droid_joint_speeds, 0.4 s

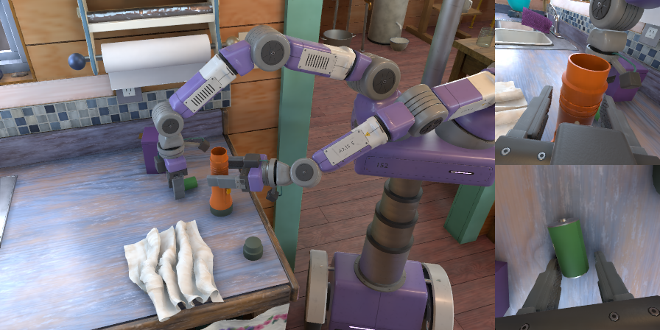R joints 61 46 -4 63 -7 53 -4, 277 -681 924, 0 0 -100, 83 56 0, 45. L joints -50 98 11 43 -78 -33 41, 328 -550 1038, -6 -99 -14, -100 6 0, 66. Torso joints 310. Camera 1142 -346 1676, -79 -12 -59, -16 99 0

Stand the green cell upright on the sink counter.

[0.01, -0.10, 0.03, 0.22, -0.04, -0.23, 0.03, 0.52, 0.07, -0.11, 0.05, 0.25, 0.11, -0.02, -0.22, 0.00, 0.002]
